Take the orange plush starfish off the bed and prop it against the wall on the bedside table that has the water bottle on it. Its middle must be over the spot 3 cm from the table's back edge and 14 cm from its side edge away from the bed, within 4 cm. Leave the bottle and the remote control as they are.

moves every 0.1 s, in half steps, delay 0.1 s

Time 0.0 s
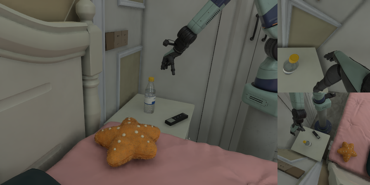C521 R549573528500600500460500592096t515488623i521606624m504606625r487607622l472604602e618445487

hold
R498498486502496500500
R494494464504490498500
R489488430506480496500
R483482400510472494500
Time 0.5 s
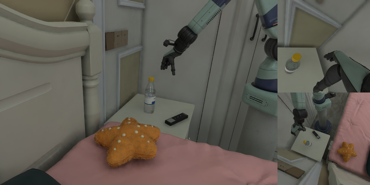C521 R549572525500600501457499590096t515488623i521606624m504606625r487607622l472604602e618445486

R481478376512464494500
R479478366514458494500
R481480366514456494500
R479482368514456492500
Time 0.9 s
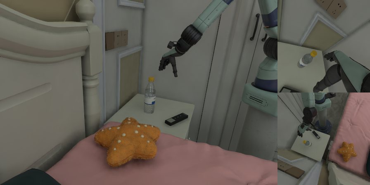C521 R545569505503600509439495579096t515488623i521606624m504606625r487607622l472604602e621443479

R481484372514456492500
R481486374516456492500
R483488376516456494500
R483490378516456494500
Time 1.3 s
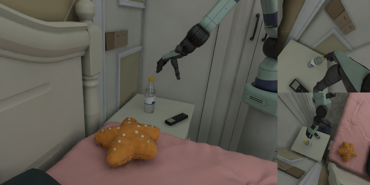C521 R542566484504598519421492560096t515488623i521606624m504606625r487607622l472604602e622442473

R483492382514456492500
R483494382514456492500
R483496384514456492500
R485496384514456494500
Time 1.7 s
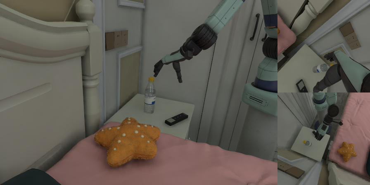C521 R539564464502596529407491537096t515488623i521606624m504606625r487607622l472604602e621443468

R485500386514456492500
R485500384514456492500
R485502384514456492500
R485504384514456494500
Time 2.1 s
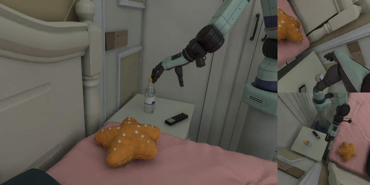C521 R536564445498593537401494511096t515488623i521606624m504606625r487607622l472604602e618445463

R485506384514456494500
R485508386516456494500
R485510384516456494500
R483512382514454494500
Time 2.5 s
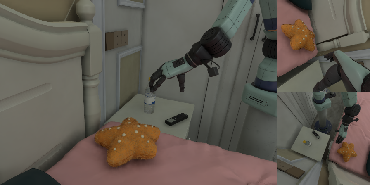C521 R533565425492589544401498485096t515488623i521606624m504606625r487607622l472604602e613449457

R483514382514454492500
R483518380514456492500
R481522378514456492500
R481526374514456494500
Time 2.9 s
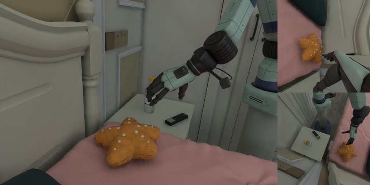C521 R530567405483586548409505459096t515488623i521606624m504606625r487607622l472604602e608455451

R479532374514456494500
R477538374514456494500
R471550380514458494500
R467562388512460494500
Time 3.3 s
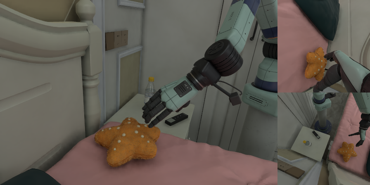C521 R525573384474582551422514438096t515488623i521606624m504606625r487607622l472604602e601465442

R467568414510468496500
R472564454
R480548482
R488528498
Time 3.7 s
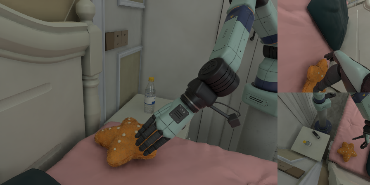C521 R520583371468580551434520427096t515488623i521606624m504606625r487607622l472604602e594480434

hold
hold
hold
R492520514t500505501i500495501m500495500r500495500l500497502
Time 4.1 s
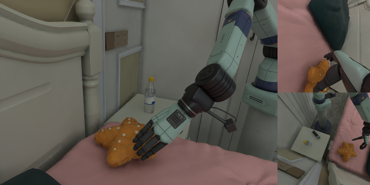C521 R519586370468580550434519427096t515488623i521606624m504606625r487607622l472604602e593482433

R484544528
R476566542t500505501i500494501m500495500r500495500l500497502
R474572546t500504501i500498500m500499500r500497500l500497502
R478566540t500511502i500495501m500498500
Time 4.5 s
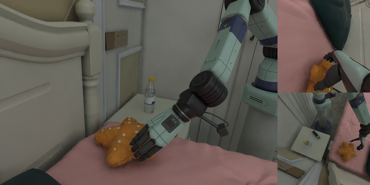C521 R516593375468580550434519427091t515493624i521599626m504601625r488601622l472601604e591485434

R482550532t500504501i500499500m500499500
R490530518t500508501i500496501m500497500
R494514510t500495499i500502500m500499500r500499500
Ri500502499m500499500
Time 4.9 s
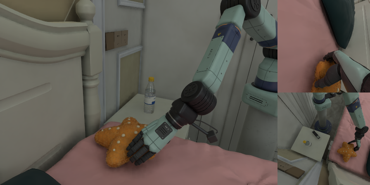C521 R514600380467580550435519427081t515501626i521596626m504599625r488601621l472598606e589489434

R498504504500500498500t499493498
Rt500495498
Rr500498501
Rr500497501
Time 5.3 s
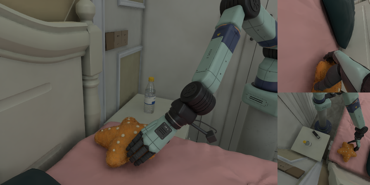C521 R513601380467581549435519426089t515494624i521598625m504599625r488600621l472598606e589489434

Rt500514501i500487500m500488500r500487500l500490503
Rt500516501l500489503
Rt499515501i500488500m500488500r500488500l500488502
Rt499508500i500487500m500488500r500487500l500491500
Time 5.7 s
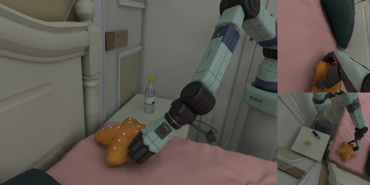C521 R513601380467581549435519426069t516503624i521586625m504588625r488592621l472587610e589489434

Rt499499500i500487500m500488500r500499501
Ri500488500m500488500l500501500
Ri500488500m500487500r500502500l500505500
Rt499502500i500488500m500497499
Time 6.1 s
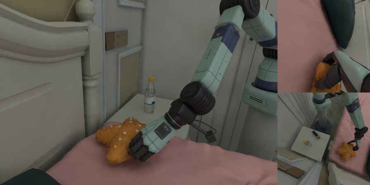C521 R513601380468581550435519426060t516500624i521571625m504577626r488590622l472584609e588489435

Rt500520500i500494498m500495498r500498500l501500500
Rt502539496i499487495m500490496r500496500
Rt504551490i499481492m500485496r500494500l500498500
Rt503546489i499480493m500484496
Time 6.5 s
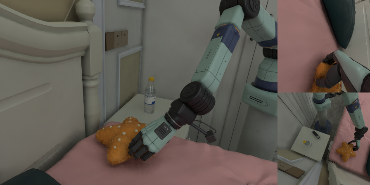C521 R513601380468581550435519427044t516511624i521564624m504575625r487589621l473586609e588489435

R500494500498500496500t502541486i499478492m501482495r500494500l500499500
R500480502492500490500t502538486i500478492m501481495r500494500l500498500
R496464504482500480500t502537486i500477492m501481495r500494500e477486564
R492448506474500472500t502536486i499477492m500482495r500494500e469486590
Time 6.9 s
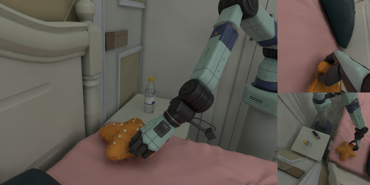C521 R513599381470583548435520426026t518523623i522559624m504569625r487584621l473583609e588489436

R488440510470500468500t501538485i499477491m500481494r500494500l500499500e463494608
R484434512468500466500t501539484i499476490m501481494r500494499l500499500
R480434516468500464500i494480491m501481494r500494499l500499500
R476436518468500464500t501539485l500499500
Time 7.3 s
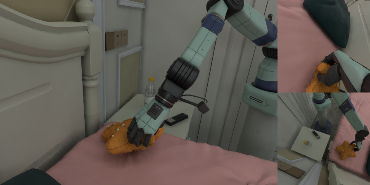C521 R512590382486593533439518423021t519523624i523554624m505564626r487577621l473582609e583487452

R474438522468500464500t501536487i498480492m500483494r500496500
R472442526468502464500t500533489i499481493m500484494
R470444528468504464500t499529491i500482493m500485494
R468444530468510464500t499525493i502484494m500486495r500498500
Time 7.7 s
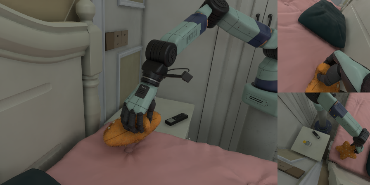C521 R509580385507599515442516420022t519522624i518555626m504563627r487574621l473581609e577493469

R468444530468516468500t498522495i501486496m500487496
R468444532470520470500t498519496i500488496
R468444534470524472500t498518497i498489497m501488496
R470442534472530476500t498517497i499491497l500501500
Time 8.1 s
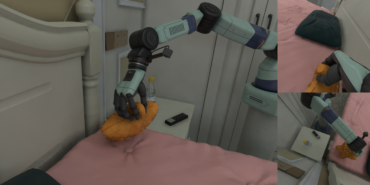C521 R504571389525597495437512423027t518516625i522554627m503563628r487572621l473581609e575500478

R472442536474534478500t498516497i499492497
R478442534476536482500t498516498i500493498m500489496r500500501e508490552
R482442536478538486500t498518498i500492498l500501500
R486440534480542490500t499523496i499490496m500487495
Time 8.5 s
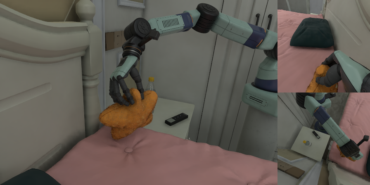C521 R500561394533591474425509435033t517512625i521555627m504564629r487572622l473582609e576500486

R492438534484544492500t500530495i499487495m500486494r500498499
R496440532488546494500t500531494r500497499
R502444528492542496500t500532493i499487495m501486494
R504454524494536498500
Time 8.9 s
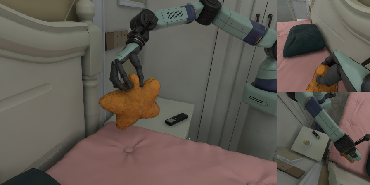C521 R499550399528586457411508456029t517514625i522553626m503563628r487570621l473583609e580491495

R504468518498526500500t500529494i498488495r500499500
R504482510t499527495i498489496
Rt499525495i498490496m500487495
R500498502
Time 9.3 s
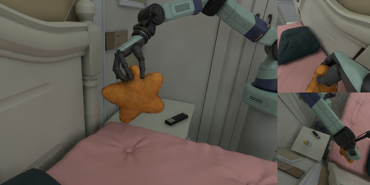C521 R499545402522585452405507469028t517515625i523552626m504562628r488570621l473583609e585481497

Rt499524496i498491496m500488495
Rt499523496i498491497
Ri498491497
R504486508500504500500
R508466522502512502500t499522496
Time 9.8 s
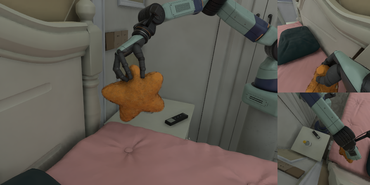C521 R499545402522585453405507469029t517514625i521554627m503563628r488569621l473583609e586481497

R516448552504524504500t499522497i500491497m501488496
R525444582508534506500t499521497
R527464608510542506500t499523496
R523492620510546506500t499524496
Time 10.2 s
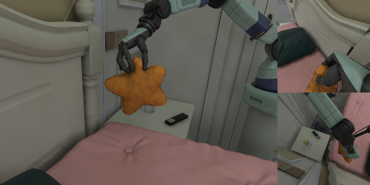C521 R501538409515586452402506480031t517513625i522553627m503563629r488569621l473583609e593470499

R513522622510548506500e578418481
R505540616510548506500
R495550608510548506500
R489554600510546506500
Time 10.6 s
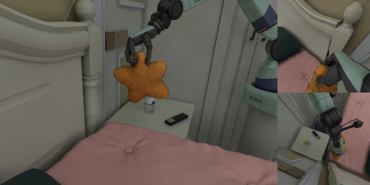C521 R503539429499589455400502508031t517513625i522553627m503563629r488569621l473583609e607455496

R483556596510546508500t499523497
R479558594510548508500
R475556590512548508500
R473554588512548508500
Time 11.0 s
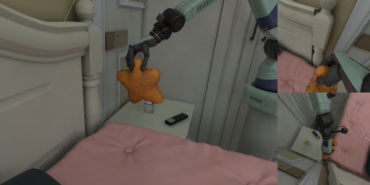C521 R501550446484591462406498535031t517512625i522553627m503563629r488569621l473583609e611449480

R471550586512548508500t499522497i499492497m501488495
R469550586512548508500t499521497l500501500
R465546586512548508500t499520497i499493497
R465546586512548508500
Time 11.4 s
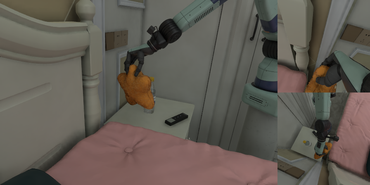C521 R495559462471592474420492559031t517512626i522553626m503563629r488569621l473583609e607454456

R465546586512548508500t499523497i499491497
R469546588512548508500t500528495i498489496m501487494
R473544592512548508500t500531494i498488495m501486494r500499500e454586448
R477542596512548508500t500530494e452582468
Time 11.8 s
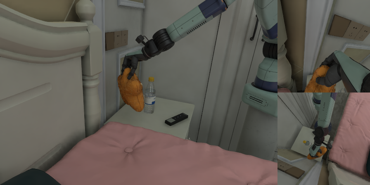C521 R489566478462592489440484578031t517512625i522553626m503563629r488569621l473584609e600467440

R481538600510548508500t500528495e452580482
R487536604510548506500t499526495i499490496e454578492
R495534610510548506500i500491497m501487495e456574502
R503532616510548506500t499525496e456570512
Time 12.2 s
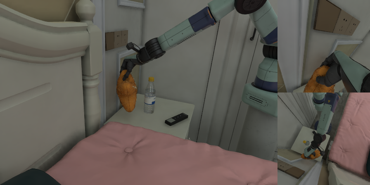C521 R486573495457590506465477591028t517514625i521552626m503563629r488568621l473584609e593480436

R513528620510548508500t499524496m501488495e458566518
R523526624510548508500t499523496e460562524
R533526626510544506500t499522497i498492497e464556530
R541526628508536506500e466548536
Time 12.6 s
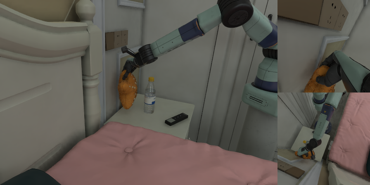C521 R487578516457588523492471596029t517514625i522553626m503563629r488568621l473584609e585491439

R545530628506526504500t499521497m501488495
R549534628
R547540612i500492497
R539542590
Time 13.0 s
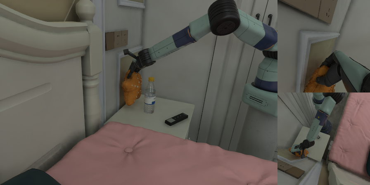C521 R495583538460585533510468594031t517512626i521553626m503563629r488568621l473584609e580499446

R525540560
R512536538
R500528520t499523496
R492518510
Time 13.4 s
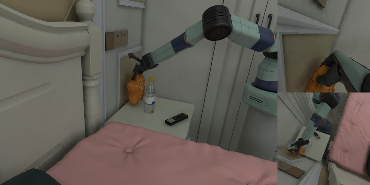C521 R500590551460585534510468594031t517512626i522553626m504563629r488568621l473584609e577504450

R480514510i499491497
R466514514t499526496i499489496m501487495
R466512514t499528495r500499500
R478510510
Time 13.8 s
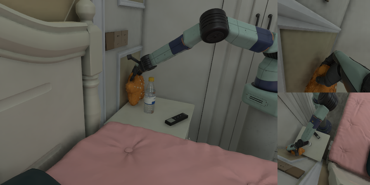C521 R497592553460585534510468594030t518513625i522553626m504563629r488568621l473584609e576507454

Rt499525495
Rt498523496i498490496m500488495
R500504500t498522496
Ri498491497m500489495
Rt498520497i499492498m501490496r500501500l500501500
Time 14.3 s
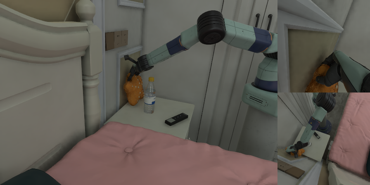C521 R494593554460585534510468594028t518514625i522553626m503562628r488568621l473584609e575508456

R500504498t498511499i500505501m500501498r500508501l500504499
R500506496t497495500i500523502m500520499r500517502l500507499
R500506492t497486499i500538499m500525498r500522501l500511497
R502506492498500500500t497486498i499536496m501526496r500517500
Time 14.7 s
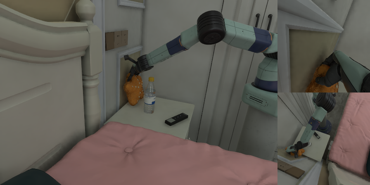C521 R494593554460585534510468594041t518510626i521562628m503571628r488576622l472589609e575508456

R502506494t496487498m501516497r500512499
R502506496496500502500t495491498i500513496r500506499l500502499
R502504498496500502500t495493499m500501500
R502502500494500504500t495495499
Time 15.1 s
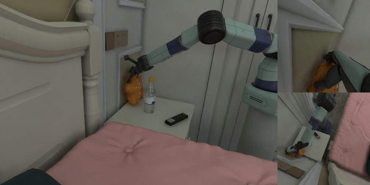C521 R494593553460586532510469595085t518497624i520598624m504596625r487595622l473597606e575508456

R502500502494500504500t495497499i500498501
R502498504494500504500t495499500i500496502l500499500
R502498504494500504500t495501500
R502498506492500504500l500501500
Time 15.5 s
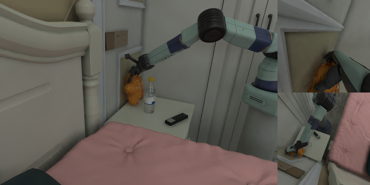C521 R494593553457586529511473596089t515493623i521598625m504596625r487596622l473597606e575506457

R502498506492500504500t497502500l500501500
R502496508492500504500t498502500
R502494508494500504500t498502501
R502492510494498504500t498503501i501500500
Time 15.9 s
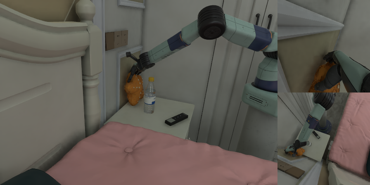C521 R494592554455586525512478597086t514495624i520596626m504596625r487596622l473597606e575503459

R502490508494498504500t499503501
R502484506494498504500
R502478504496500504500t500502500
R502470502
